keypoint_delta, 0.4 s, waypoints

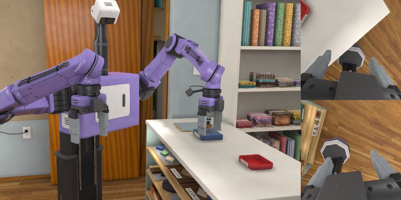R -176 275 960, 0 100 0, -66 0 -75, 94. L 224 315 1200, 0 100 0, -66 0 -75, 94. Base. Camera 506, 0 17 99, 100 -1 0

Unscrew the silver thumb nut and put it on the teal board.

R498499501500501499500501499 L498499499500501501500501501 B525501543
